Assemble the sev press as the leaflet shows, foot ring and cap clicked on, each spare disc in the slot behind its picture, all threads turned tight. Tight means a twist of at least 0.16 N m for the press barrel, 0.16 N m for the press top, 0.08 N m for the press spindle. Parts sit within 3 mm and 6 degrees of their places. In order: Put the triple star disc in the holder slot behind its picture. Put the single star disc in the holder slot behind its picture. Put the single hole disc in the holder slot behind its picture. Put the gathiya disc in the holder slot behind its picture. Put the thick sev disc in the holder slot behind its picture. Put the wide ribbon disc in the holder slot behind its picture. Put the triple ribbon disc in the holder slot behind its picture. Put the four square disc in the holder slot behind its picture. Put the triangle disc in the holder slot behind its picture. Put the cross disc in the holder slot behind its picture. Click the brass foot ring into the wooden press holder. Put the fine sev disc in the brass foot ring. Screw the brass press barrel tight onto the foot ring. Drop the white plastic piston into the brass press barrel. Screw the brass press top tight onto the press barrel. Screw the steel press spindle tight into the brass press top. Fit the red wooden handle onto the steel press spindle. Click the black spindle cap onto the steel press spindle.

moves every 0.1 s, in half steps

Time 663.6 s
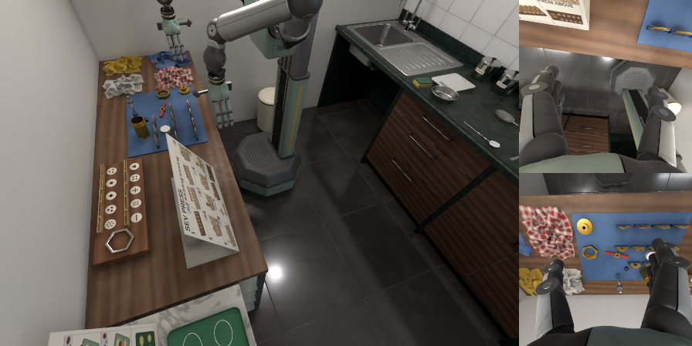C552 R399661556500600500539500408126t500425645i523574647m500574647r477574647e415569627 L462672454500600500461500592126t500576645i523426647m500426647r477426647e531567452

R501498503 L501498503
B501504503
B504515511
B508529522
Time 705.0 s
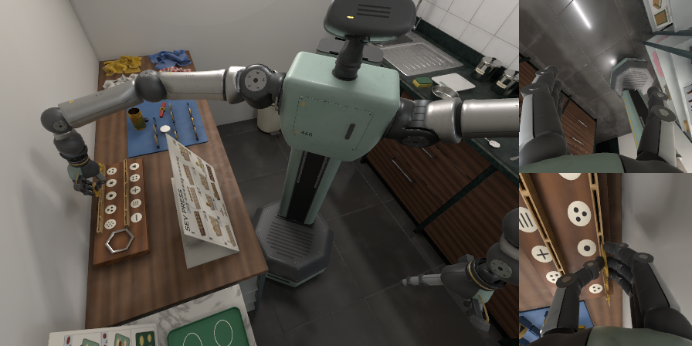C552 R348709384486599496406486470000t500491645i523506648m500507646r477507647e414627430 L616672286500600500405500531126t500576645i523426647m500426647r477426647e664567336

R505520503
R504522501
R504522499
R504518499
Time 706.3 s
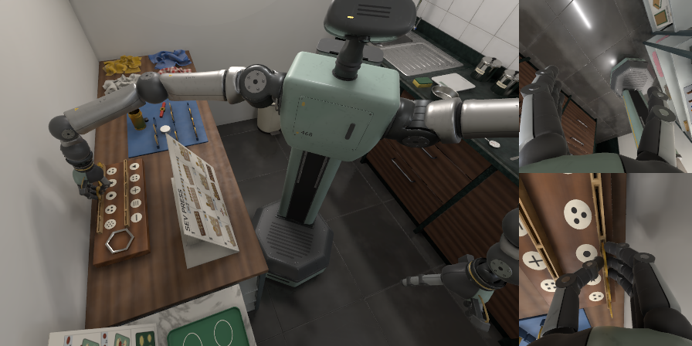C552 R348715384486599496406485469000t500490646i523507648m500508646r477508647e415628430 L616672286500600500405500531126t500576645i523426647m500426647r477426647e664567336

R502494502498496500500t500499500m500501500r500501500
R503474504t500497500i500503500m500503500r500503500
R507452505t500494499i500507499m500507500r500506499
R522440523t500492499i500510499m500510500r500509499
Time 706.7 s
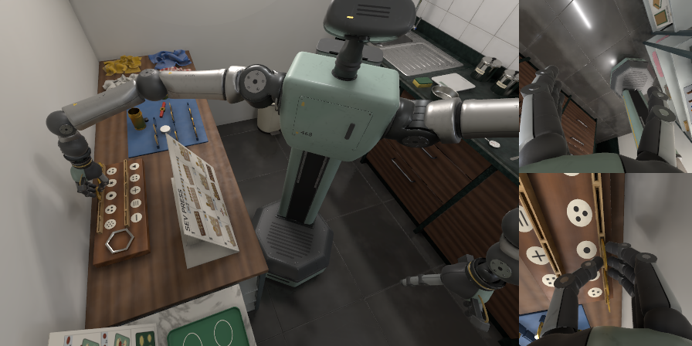C552 R348710384486599495407485467006t500487646i523510647m500511646r477511647e415626432 L616672286500600500405500531126t500576645i523426647m500426647r477426647e664567336

R537444543t500491500i500510500m500510501r500510500
R550460566t500494500i500507500r500507500
R560480578502500500500m500502500e529422589
R567492583r500501500e536428582
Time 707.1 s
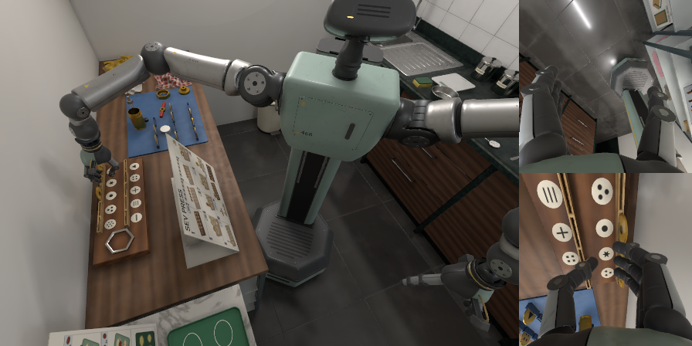C552 R358702397485599496407485467023t500479645i523520647m500520647r477520647e419611450 L616672287500600500405500531126t500576645i523426647m500426647r477426647e664567336

R569498583e541436577
R568500583
R566500581
R566500581
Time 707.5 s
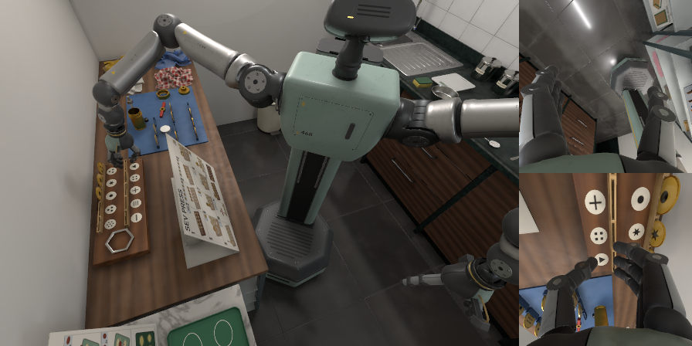C552 R372702415486599496407485468023t500479645i523520647m500519646r477520647e429597466 L616672286500600500405500531126t500576645i523426647m500426647r477426647e664567336

R567498583500500498500m500501500
R565498584
R565498584
R564498582
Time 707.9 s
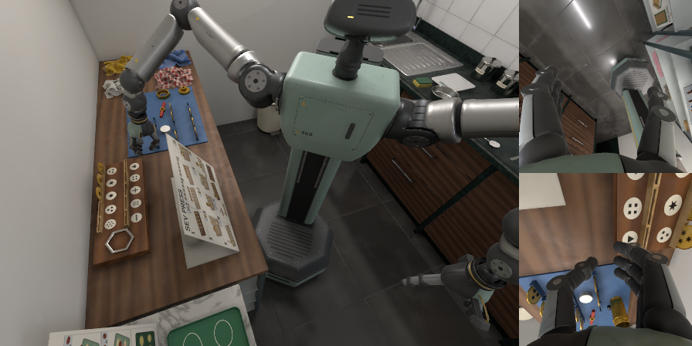C552 R387702433486599496406486468024t500479645i523520647m500520646r477520647e442588478 L616672286500600500405500531126t500576645i523426647m500426647r477426647e664567336

R567498583
R567498583
R567500583
R567500583500500498500
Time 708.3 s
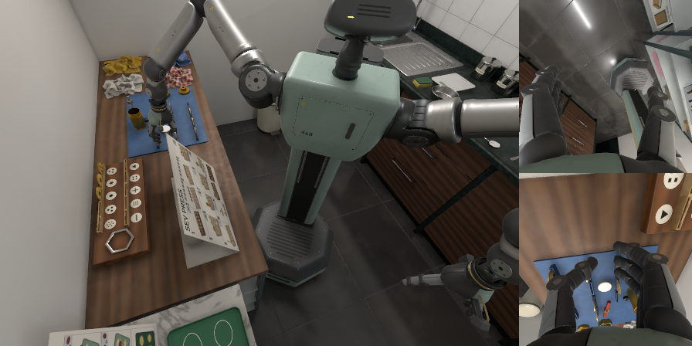C552 R401703451486599496406486468024t500479645i523520647m500520646r477520647e457582487 L617672286500600500405500531126t500576645i523426647m500426647r477426647e664567336

R564500580
R552500565e532444481
R542500555e493416438
R537500547e478426432
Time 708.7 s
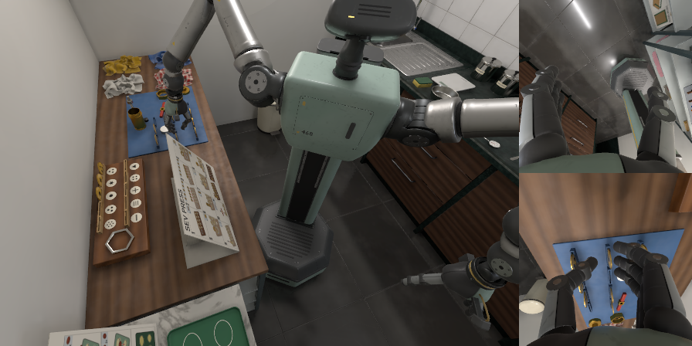C552 R412703465487599496406486468024t500479645i523520647m500520646r477520647e465570484 L617672287500600500405500531126t500576645i523426647m500426647r477426647e664567336

R539502549e484450448
R547506560e491468463
R550514564e484484472
R542526553500500498500e467502479
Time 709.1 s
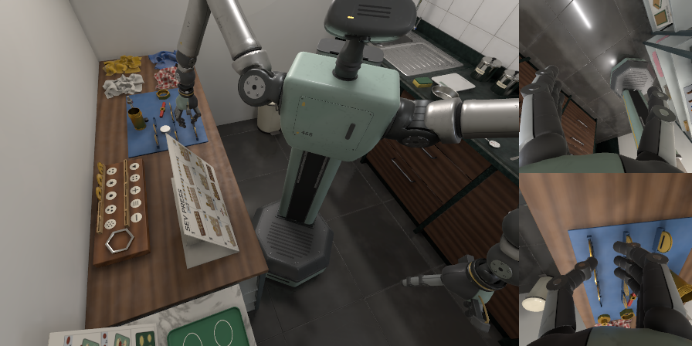C552 R422704478487599496406486468024t500479645i523520647m500520646r477520647e461562475 L617672286500600500405500531126t500576645i523426647m500426647r477426647e664567336

R527534534e455518482
R510536515e453524484
R503530504e462522487
Re481512493
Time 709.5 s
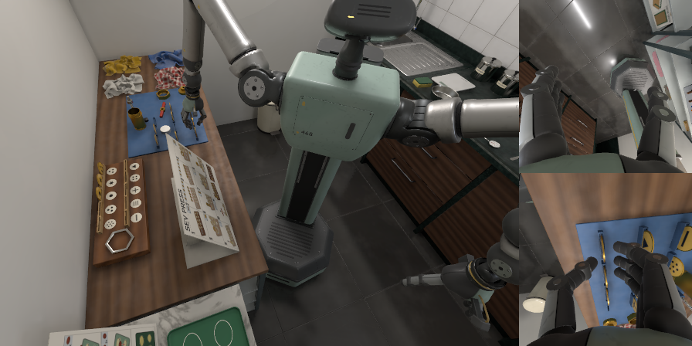C552 R426711482488599496406487468024t500479645i523520647m500520646r477520647e452566472 L617672286500600500405500531126t500576645i523426647m500426647r477426647e664567336

R502502502
hold
hold
hold
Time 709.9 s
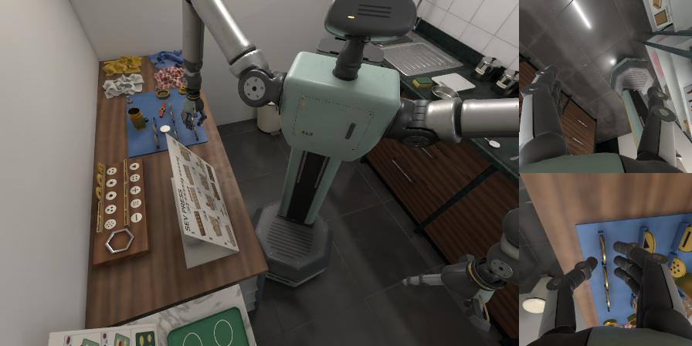C552 R426712482488599496406487468024t500479645i523520647m500520646r477520647e451567471 L617672286500600500405500531126t500576645i523426647m500426647r477426647e664567336

hold
hold
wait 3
R498500502
hold
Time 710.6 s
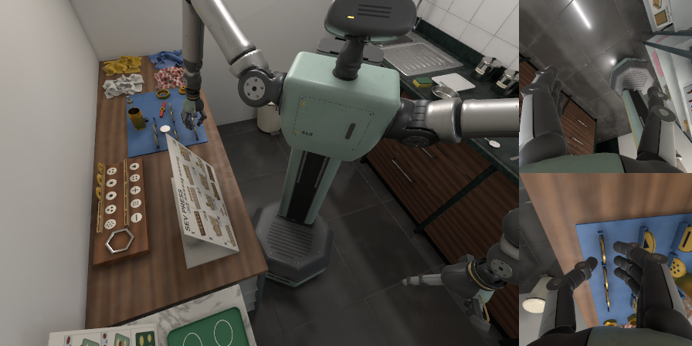C552 R426712482488599496406487468024t500479645i523520647m500520646r477520647e451567471 L617672286500600500405500531126t500576645i523426647m500426647r477426647e664567336

R500500502
R502500502
hold
R502502502t500502500i500498500m500499500r500498500
R500514502t500506500i500495500m500496500r500495500
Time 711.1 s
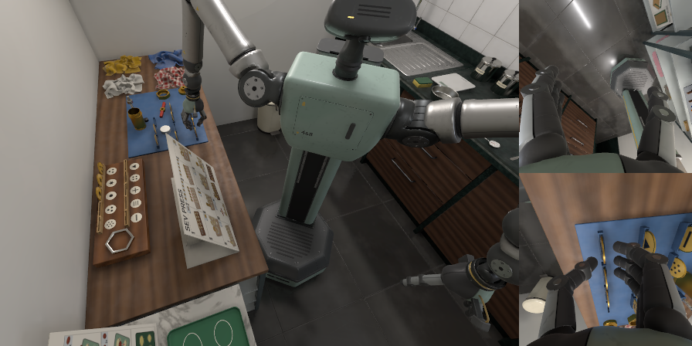C552 R426713483488599496406487468023t500479645i523519647m500520646r477519647e451567471 L617672286500600500405500531126t500576645i523426647m500426647r477426647e664567336

R498528502i500495500r500495500
R498534502t500506500i500495500m500496500r500495500
R500536502t500506500i500495500m500495500r500495500
R500530502t500506500i500495500r500495500
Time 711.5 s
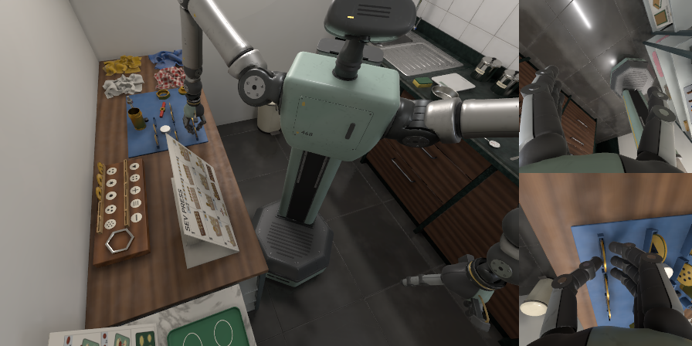C552 R425720483488599496406487468010t500486645i523513647m500515646r477513647e448574474 L616672286500600500405500531126t500576645i523426647m500426647r477426647e664567336

R502520502t500506500i500494500m500495500r500495500
R504510501t500506500i500494500m500495500r500495500
R502504502t500505500i500494500m500495500r500495500
R500500502t500501500i500495500m500495500r500494500
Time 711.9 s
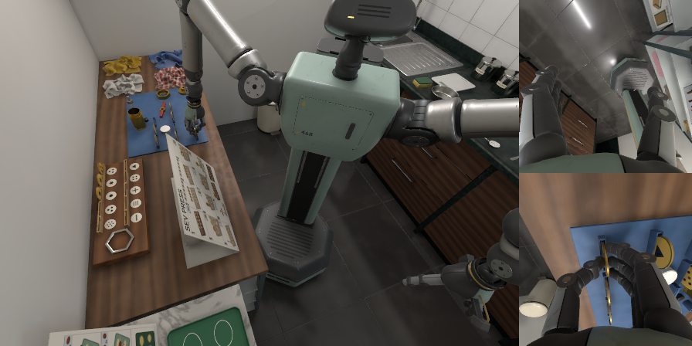C552 R425723483488599496406487468000t500491646i523508648m500509647r477509647e446576474 L617672286500600500405500531126t500576645i523426647m500426647r477426647e664567336

Ri500499499m500495500r500499499
Rt500503499i500497499m500499500r500498499
R500498502t500509496i500496498m500499499r500497498
R500480502t500512495i500494498m500498498r500494498
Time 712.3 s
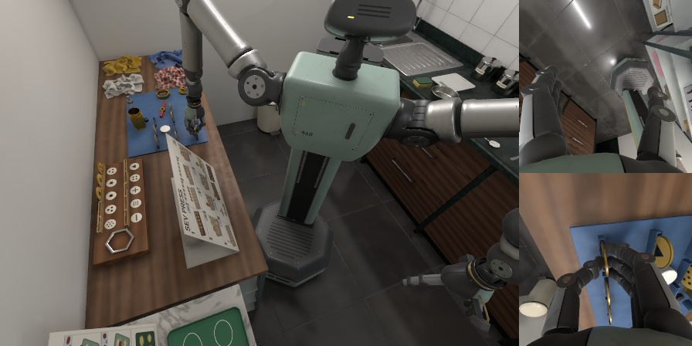C552 R425722483488599496406487468000t500491645i523507647m500508647r477508647e446576474 L616672286500600500405500531126t500576645i523426647m500426647r477426647e664567336

R502456500t500513494i500493497m500495497r500493497
R502432498e524442472
R497418492i500492497m500495498e526432458
R484414476e529432451
